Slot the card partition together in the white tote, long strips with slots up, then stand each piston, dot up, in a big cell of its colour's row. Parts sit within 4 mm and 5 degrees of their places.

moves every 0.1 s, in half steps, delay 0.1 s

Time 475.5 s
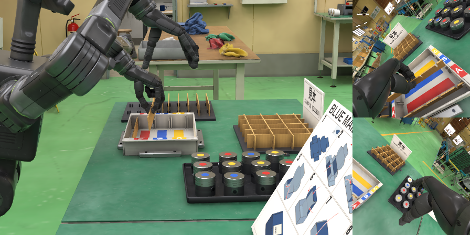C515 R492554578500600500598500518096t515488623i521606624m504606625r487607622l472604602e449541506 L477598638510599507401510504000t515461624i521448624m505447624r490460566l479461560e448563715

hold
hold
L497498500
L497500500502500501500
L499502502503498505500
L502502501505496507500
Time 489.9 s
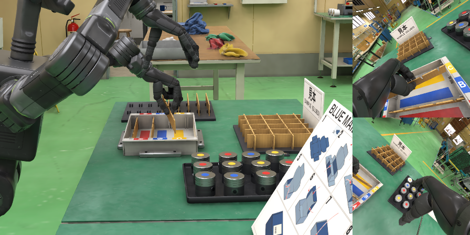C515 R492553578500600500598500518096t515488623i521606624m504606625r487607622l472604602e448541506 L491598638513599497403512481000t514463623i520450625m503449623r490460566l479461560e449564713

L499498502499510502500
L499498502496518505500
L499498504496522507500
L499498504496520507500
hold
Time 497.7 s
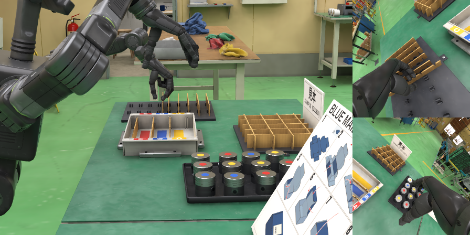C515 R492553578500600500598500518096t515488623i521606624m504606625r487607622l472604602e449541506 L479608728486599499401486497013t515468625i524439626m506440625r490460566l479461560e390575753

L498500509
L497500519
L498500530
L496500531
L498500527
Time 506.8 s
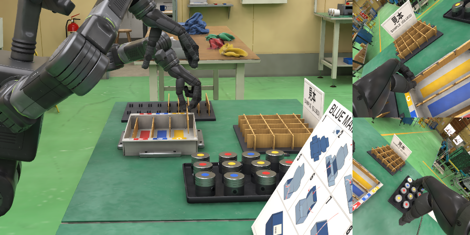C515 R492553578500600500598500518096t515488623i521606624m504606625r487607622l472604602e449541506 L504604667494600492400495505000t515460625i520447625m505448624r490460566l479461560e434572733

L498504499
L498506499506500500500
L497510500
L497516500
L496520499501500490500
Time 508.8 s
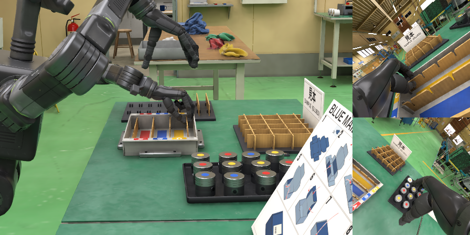C515 R492553578500600500598500518096t515488623i521606624m504606625r487607622l472604602e448541506 L503613667544590497410544505000t514461625i520446625m505446624r490460566l479461560e423586740

Lt500496499i500504499m500503499
Lt500500499i501499500m499499499
Lt500501498i501498499m499498499
L497498503t500501499i500498500m499497500
L496490502t500502500i499498500m500497500
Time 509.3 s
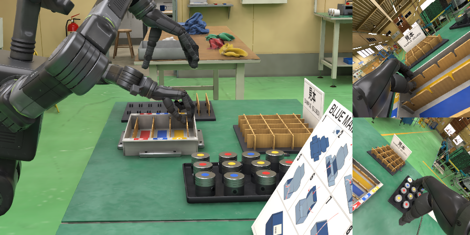C515 R492553578500600500598500518096t515488623i521606624m504606625r487607622l472604602e448541506 L503613667544590497410544505003t514463625i520444625m505445624r490460566l479461560e423586740

L496480502t500503500i499497500m500496500
L497464500t500505500i501496500m501495500
L499446502i503496500e504468501
L505436518500500503500m501498501
L516436549501500508500t501501500i502499500
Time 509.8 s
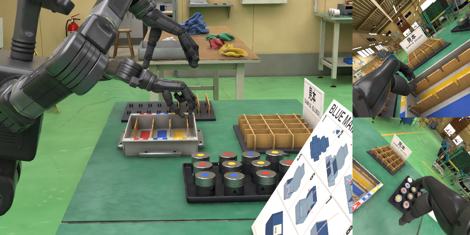C515 R492553578500600500598500518096t515488623i521606624m504606625r487607622l472604602e448541506 L503604668543590497410544505013t514468625i522439626m505439625r490460566l479461560e423580741

L525448581500500516500i501500500
L530466596500500518500i501500500m501500500
L532482603501498520500
L532492603501498520500
L532494603501500520500e486486507
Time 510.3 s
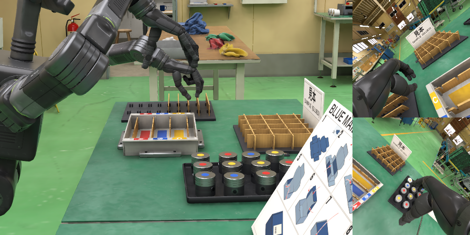C515 R492553578500600500598500518096t515488623i521606624m504606625r487607622l472604602e448541506 L510597688530595498405530505013t515468625i523439626m507439625r490460566l479461560e417575745

L532496603503500518500e496486502
L532496603503500518500e505488497
L532498603503500518500e515490492
L534500604501498520500e525490487
L532506603501498520500
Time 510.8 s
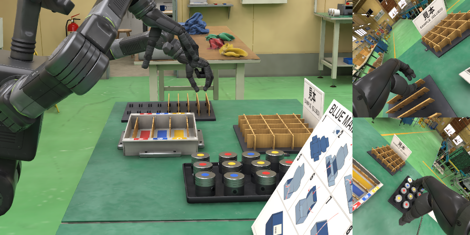C515 R492553578500600500598500518096t515488623i521606624m504606625r487607622l472604602e448541506 L518597714514599499401514505013t515468625i523439626m507439625r490460566l479461560e416572745

L532512591503500518500
L525520578504500514500
L516528554502500510500
L509530532
L504524514502500501500
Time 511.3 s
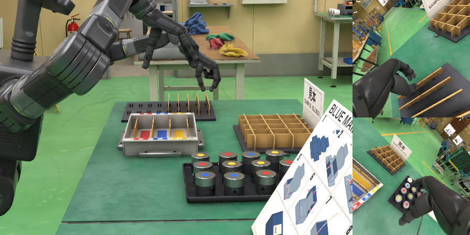C515 R492553578500600500598500518096t515488623i521606624m504606625r487607622l472604602e448541506 L524603734500600499400500505013t515468625i523439626m507439625r490460566l479461560e424572740

hold
hold
hold
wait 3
L498496496
hold
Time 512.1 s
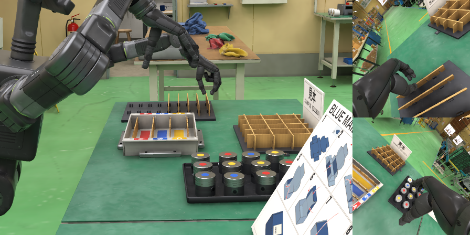C515 R492553578500600500598500518096t515488623i521606624m504606625r487607622l472604602e448541506 L524605735500600500400500505013t515468625i523439626m507439625r490460566l479461560e424573741

hold
hold
L497508500
L497520500500498500500
L497528500
L498528499
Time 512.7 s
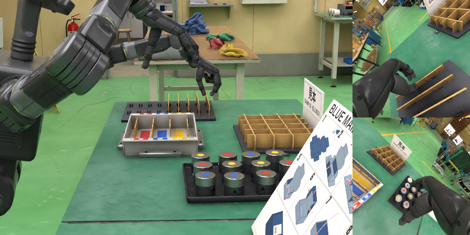C515 R492553578500600500598500518096t515488623i521606624m504606625r487607622l472604602e448541506 L524607735500600500400500504013t515468625i523439626m507439625r490460566l479461560e424574741

L498524499
L498516499
hold
hold
hold
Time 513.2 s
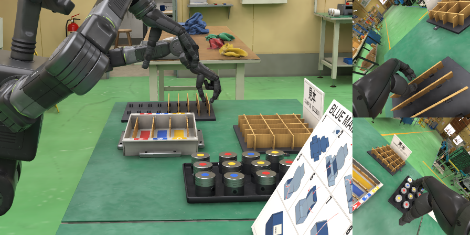C515 R492553578500600500598500518096t515488623i521606624m504606625r487607622l472604602e448541506 L524612735500600500400500504013t515468625i523439626m507439625r490460566l479461560e423576741

Lt501491499i498507499m498508498
Li497508499
Li498508498
Li499504499
Lt500495499i500505498m499504499
Lt500493498i499507498m499505499
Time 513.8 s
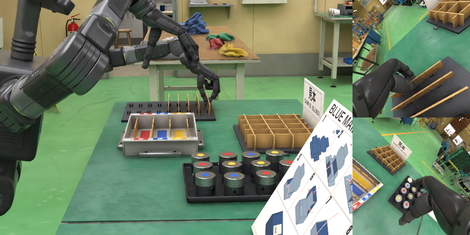C515 R492553578500600500598500518096t515488623i521606624m504606625r487607622l472604602e448541506 L524612735500600500400500504000t516462624i521446625m505446624r490460566l479461560e423576741

Lt500490498i499508498m499506499
Lt500488497i499509498m500506499
Lt500485496i499509497m501505498
Lt501483494i500509496m502505497
hold
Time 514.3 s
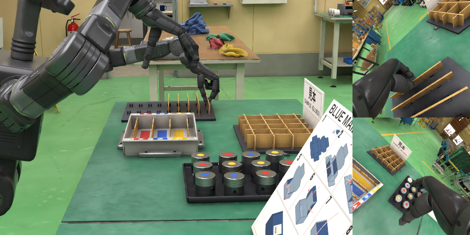C515 R492553578500600500598500518096t515488623i521606624m504606625r487607622l472604602e448541506 L524612734500600500400500504000t515461625i520448625m503448625r490460566l479461560e423576741

hold
Lt499497498i500501499m500500499
L497496497t499495497i499499499m499500498
L497484497t499494495i498498499m499499498
L498466499t499491494i498501498m499501497e505480497
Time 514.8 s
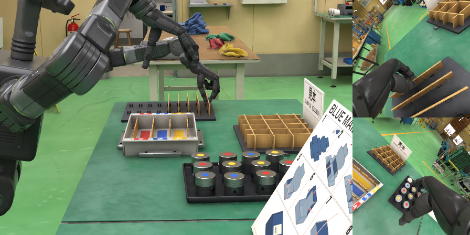C515 R492553578500600500598500518096t515488623i521606624m504606625r487607622l472604602e448541506 L524612734500600500400500504000t515461624i521446625m504447624r490460566l479461560e423576741

L498440499t500490495i499504498
L495426490500504500500t500490497i500508498m500505498
L485426460500516500500
L472442425502528501500
L465462400503538500500
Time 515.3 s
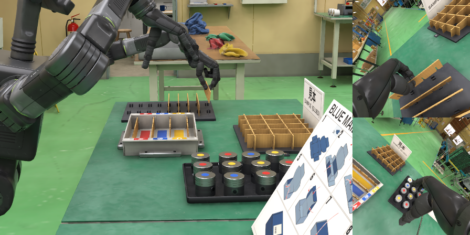C515 R492553578500600500598500518096t515488623i521606624m504606625r487607622l472604602e448541506 L523598730500600500401500511000t514460623i520446625m503446623r490460566l479461560e424570740

L463480393501540498500t499498501i501503499m502502501
L462492392500542500500t500497502i502505499m502503502e499500502
L460498391500542500500i501507498m502505501e500500500
L462498389500542500500t501493499i500508497m501506499e507502495
L463498390498542499500t502489497i499508497m501507497e512504492
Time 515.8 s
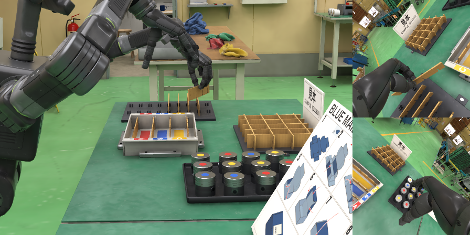C515 R492553578500600500598500518096t515488623i521606624m504606625r487607622l472604602e448541506 L513594703501600502410500544000t514462626i522448625m505447626r490460566l479461560e423570741

L463498390500542500500t502486494i499507496m500505496
L462500392500540500500
L460498391500540500500
L460498391500542500500
L462496392500542500500t500496499i498499501m499500499
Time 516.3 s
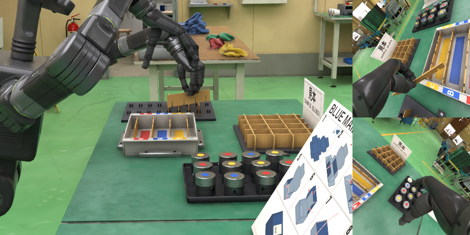C515 R492553578500600500598500518096t515488623i521606624m504606625r487607622l472604602e449541506 L504594676502600502431500573000t515462625i522449624m505448624r490460566l479461560e429571737

L462498392500542500500t500493497m498500498e540498466
L462498392501542498500t501491496i498499501e541496462
L462498392500542497500t502488495i498502500m498501497e544496456
L462498392498540499500t502488495i499505498m500503497
L460500391500540500500t502488496i500509497m501504499
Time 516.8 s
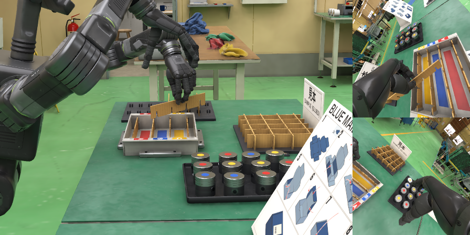C515 R492553578500600500598500518096t515488623i521606624m504606625r487607622l472604602e448541506 L496594652504600502459500591000t515459623i520444626m503446623r490460566l479461560e438570729

L460500393500542500500
L462500395501542498500
L465502406500536500500e543498436
L471504421498530499500t499500501i502504498m502503500
L479510445498522499500m502504500
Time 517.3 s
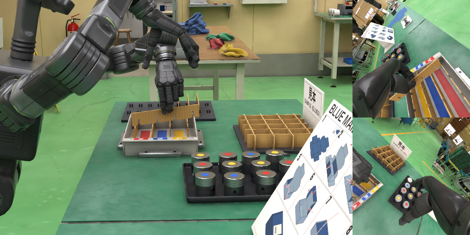C515 R492553578500600500598500518096t515488623i521606624m504606625r487607622l472604602e448541506 L487595625504600501493499600000t515459623i520445626m503446624r490460566l479461560e450570713

L485512463498514499500i502503498m502505499
L490510484500506500500t500495499i501505497m501505498
Lt500491497i500506497m499505497
Lt501488495i498507497m498504496
hold
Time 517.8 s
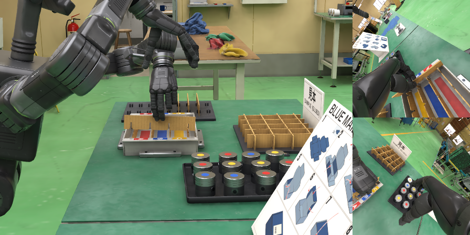C515 R492553578500600500598500518096t515488623i521606624m504606625r487607622l472604602e449541506 L484597616505600500504500600000t515462625i523448623m505449624r490460566l479461560e453572707

Lt500495498i498500501m500499500
Lt501493498i498501501m501498501
Lt501490497i499503500m502497502
L497498503t502487496i499505499m502499501
Lt502486496i500507498m501502500
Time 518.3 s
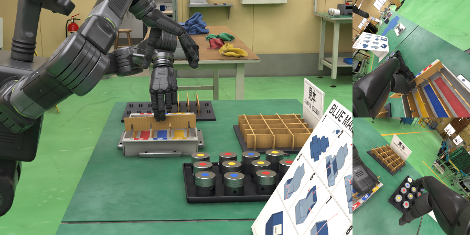C515 R492553578500600500598500518096t515488623i521606624m504606625r487607622l472604602e449541506 L484597616505600500504500600000t515461624i520446625m505446624r490460566l479461560e453572707

Lt503486495i501507497m499505498
hold
hold
L497498503494498498500
L498498506487496497500t499500500i499505498m500505497
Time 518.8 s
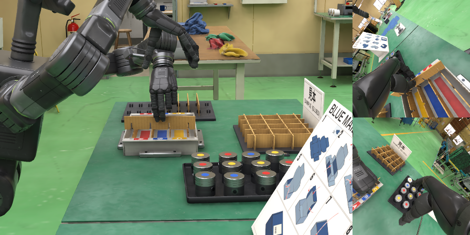C515 R492553578500600500598500518096t515488623i521606624m504606625r487607622l472604602e449541506 L484597616505600500504500600000t515458624i521445625m504445625r490460566l479461560e453572707

L496498507483494495500i499506497m500508495
L496498507483494495500t499500499m500510494
L495498506483494495500t500496498i499507497m501509494
L498498506484494497500t501492496i499506497m501506496
L498498506t502487495m501502499
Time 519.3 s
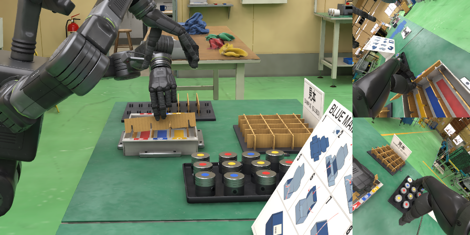C515 R492553578500600500598500518096t515488623i521606624m504606625r487607622l472604602e449541506 L483597617509599486499514599000t515464625i520449624m504452621r490460566l479461560e450578714

L497498503496498499500
hold
Lt500494500i501499501m499496503
Lt501490499i502500501m499493504
L497498500504502498500t501487499i502501501m498492505
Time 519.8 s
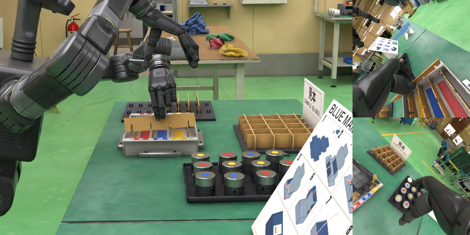C515 R492553578500600500598500518096t515488623i521606624m504606625r487607622l472604602e449541506 L483597617509598483498517599000t515463624i520448624m504450622r490460566l479461560e449579715

L497498497511504499500t502485497i502503500m499494504
L498498496516508500500t502486496i500506499m500500501
L500498494518508500500t502488494i498510496m502507497
L498498496518508500500
L497498495520508499500
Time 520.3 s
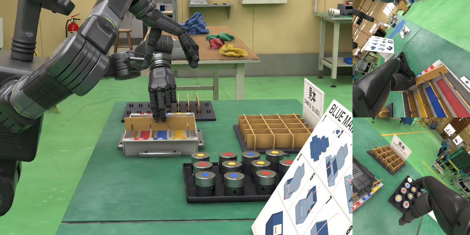C515 R492553578500600500598500518096t515488623i521606624m504606625r487607622l472604602e449541506 L484598617509599494503506600000t516458625i522445626m504442627r490460566l479461560e452574710

L497498497518508500500t499501499
L497498495518508500500e511472472
L498498496518508500500t499499498
L498498496520510499500t501494497i499505498
L497500497516508500500t502490496
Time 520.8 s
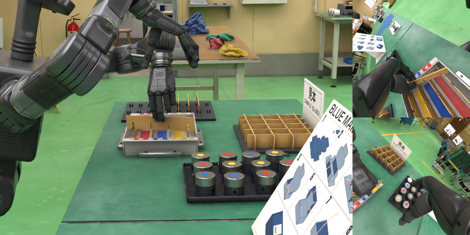C515 R492553578500600500598500518096t515488623i521606624m504606625r487607622l472604602e449541506 L483598616509599510510490599000t514463624i521450624m505446625r490460566l479461560e455567702

Lt503486496
hold
hold
L497498503496496499500
L499498502494492498500t501497500
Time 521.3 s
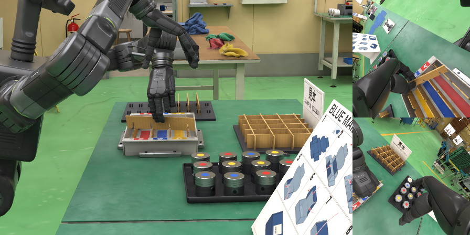C515 R492553578500600500598500518096t515488623i521606624m504606625r487607622l472604602e449541506 L483598616509599515512484598000t515461624i521448625m505445625r490460566l479461560e455567701

L497498503493490499500t501496500
L497498503493490499500t502493500
L497500503493492499500t502489498i499505498
L499500504493492499500t503486496i499504498
L500500503493490499500t503484493
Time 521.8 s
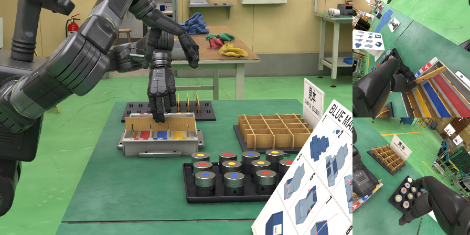C515 R492553578500600500598500518096t515488623i521606624m504606625r487607622l472604602e449541506 L483598616509599510505490599000t515461626i521448625m505446625r490460566l479461560e454568704

L497500503493490499500
L497500503493490499500
L499498504493490499500
L497500503493492499500
L499500502493492499500
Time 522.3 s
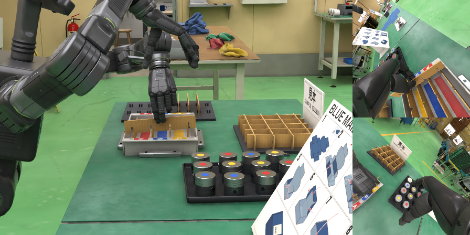C515 R492553578500600500598500518096t515488623i521606624m504606625r487607622l472604602e449541506 L484598616509600504496496600000t515459624i520445625m505445626r490460566l479461560e453570708

L497500503493490499500
L497498503493490499500
L497500503493492499500
L497500503493492499500
L499500504493490499500
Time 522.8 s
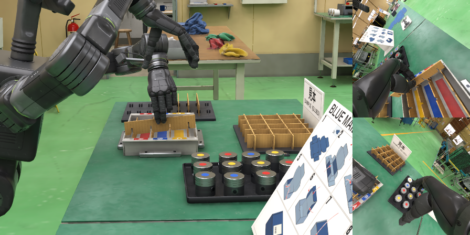C515 R492553578500600500598500518096t515488623i521606624m504606625r487607622l472604602e449541506 L484599616509600499489502599000t515459624i520445625m505445626r490460566l479461560e452572710

L499500504494490498500e492498512
L499506502
L499510502
L496512502499500502500
L496508502
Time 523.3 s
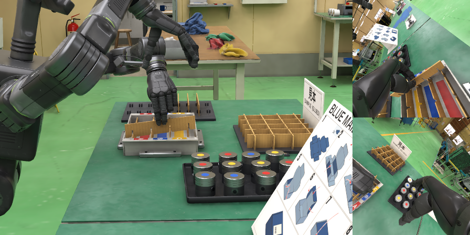C515 R492553578500600500598500518096t515488623i521606624m504606625r487607622l472604602e448541506 L484601616510599496483505598000t515459624i520445625m505445626r490460566l479461560e450573713

L493506502
L493504502500500503500
L496504502
L500506500500500503500
L502508501500500503500
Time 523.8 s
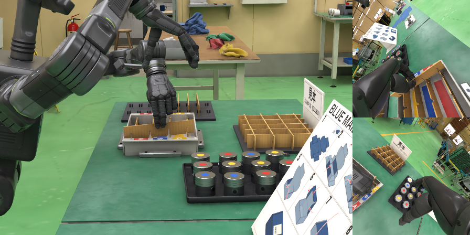C515 R492553578500600500598500518096t515488623i521606624m504606625r487607622l472604602e448541506 L483603616508600496483505598000t515459624i520445625m505445626r490460566l479461560e450574713

L502508501500500506500
L500512503
L500520503499500502500t500501500
L499528504492500501500
L499530507483500501500t499502501
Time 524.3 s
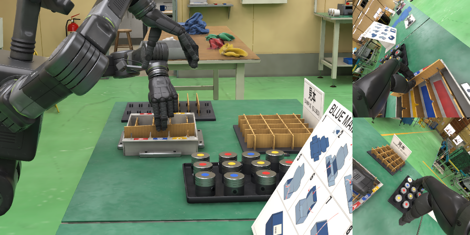C515 R492553578500600500598500518096t515488623i521606624m504606625r487607622l472604602e448541506 L484605616506600495483506598000t515460624i520446625m505445626r490460566l479461560e450577713

L499524507476500500500t500498500
L499518507473500500500t500494499i499504498m500503499
L498516506473500500500t501489498
L499514507473500500500
L498512506474500499500t501494498
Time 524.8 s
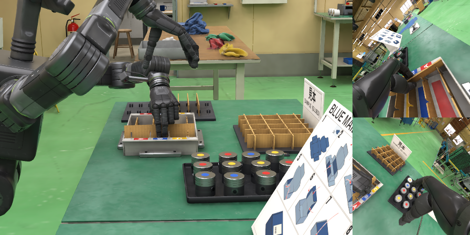C515 R492553578500600500598500518096t515488623i521606624m504606625r487607622l472604602e448541506 L484610617505597477483524596000t514463625i519449624m505448624r490460566l479461560e446587719

L498514506476500500500t501492496
L498514506479500500500t502491494e477538517
L499514504480500501500t502488493e478534513
L497512503t503485492
L499510502496500502500t503483494
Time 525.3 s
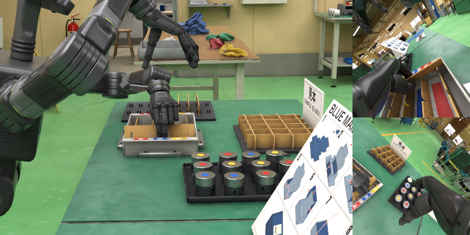C515 R492553578500600500598500518096t515488623i521606624m504606625r487607622l472604602e448541506 L484612617506590457483544588000t515461623i519448624m505447625r490460564l479461560e439597723

L497510500
hold
hold
L497498500
L497488503
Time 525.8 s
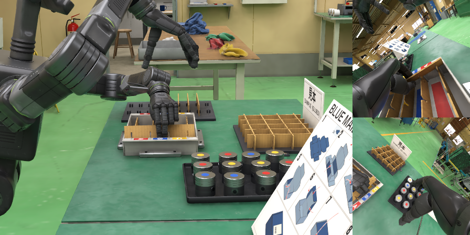C515 R492553578500600500598500518096t515488623i521606624m504606625r487607622l472604602e449541506 L484612618506590456483544588000t515460623i519447624m505446625r490460564l479461560e439598724

L496476507504502501500t500499501
L497466513511502499500t500498501
L496466526520504499500t501496501
L497474537527506500500t501492500
L499484544530506499500t502488497i500503498m500502499
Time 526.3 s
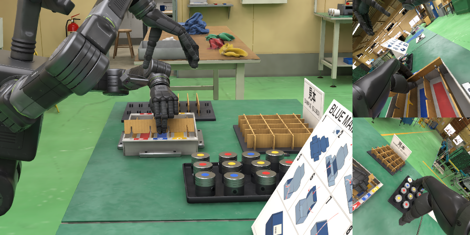C515 R492553578500600500598500518096t515488623i521606624m504606625r487607622l472604602e448541506 L483607620505593463485537591000t514463625i519448624m505448625r490460565l479461560e440592724

L500490545531506498500t502485495
L499496547530506497500
L499496547530506497500
L499496547528506498500e503460503
L500494545530506499500t499499498
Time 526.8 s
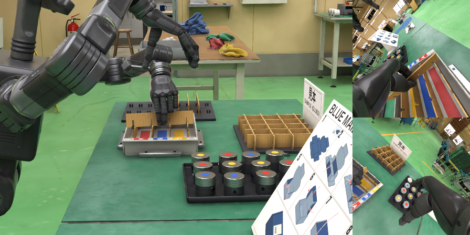C515 R492553578500600500598500518096t515488623i521606624m504606625r487607622l472604602e448541506 L484605632506599487490513599000t515459625i519445624m505447625r490460565l479461560e441582725

L500496545531506498500t499500496
L500496543528506498500t498502496
L499498528518504497500t500496494
Lt500491496i500502499m500502499
Lt501488497m500503498
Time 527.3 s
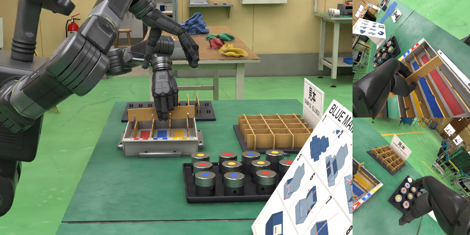C515 R492553578500600500598500518096t515488623i521606624m504606625r487607622l472604602e449541506 L484605644507599510495490599000t514464621i519449623m505449624r490460565l479461560e442574725

L497498500
hold
hold
hold
Li500504498
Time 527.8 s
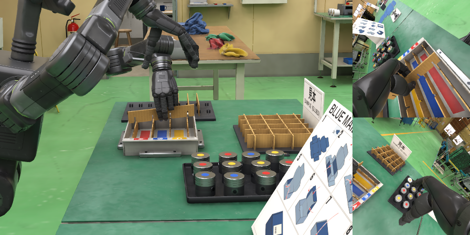C515 R492553578500600500598500518096t515488623i521606624m504606625r487607622l472604602e449541506 L484605644507599510495490599000t514461622i519446623m505448624r490460565l479461560e442574725

L497500500
Li499504498
hold
hold
L499498502493506499500
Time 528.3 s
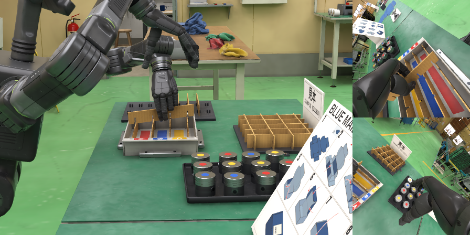C515 R492553578500600500598500518096t515488623i521606624m504606625r487607622l472604602e449541506 L484605644507599510495490599000t514461622i517446623m504448624r490460565l479461560e442575725

L497498503486510498500
L498500506483514498500
L498500506482514500500
L499500504480514498500
L499500504480514498500
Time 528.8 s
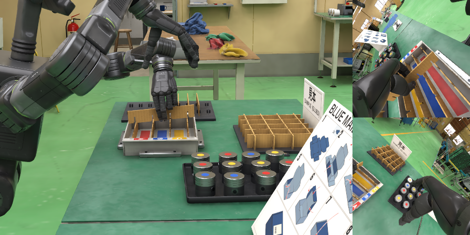C515 R492553578500600500598500518096t515488623i521606624m504606625r487607622l472604602e449541506 L484605644508600497505503600000t514461622i517446623m504448624r490460565l479461560e440579727

L499500504483514498500
L497500503483512498500
hold
hold
L499498502500502500500
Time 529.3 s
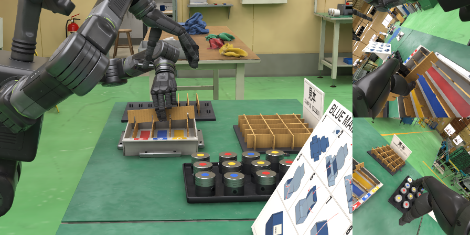C515 R492553578500600500598500518096t515488623i521606624m504606625r487607622l472604602e449541506 L484605644509598483514515598000t514461622i517446623m504448624r490460565l479461560e437585729

hold
hold
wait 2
L497502500503504500500
L498508499
L498510499
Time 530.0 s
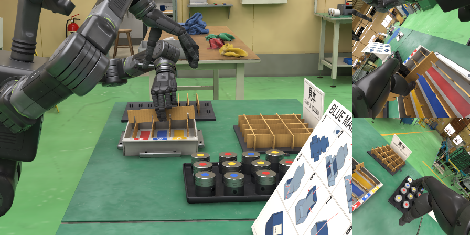C515 R492553578500600500598500518096t515488623i521606624m504606625r487607622l472604602e449541506 L484606644508598484516514598000t514461622i517446623m504448624r490460565l479461560e438585728

L499510502
L496508502
L494508500
L494506500
L494506500500500503500
